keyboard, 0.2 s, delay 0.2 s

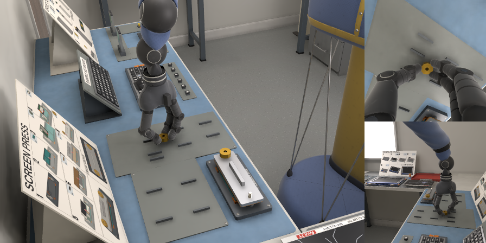R -102 675 905, 1 100 0, 73 -1 69, 18, tips 0 -20 175, 15 21 177, -15 20 177. Camera 703, -4 57 82, 100 7 0

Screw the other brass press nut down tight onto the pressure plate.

> d20 r16 s24 q14 x15
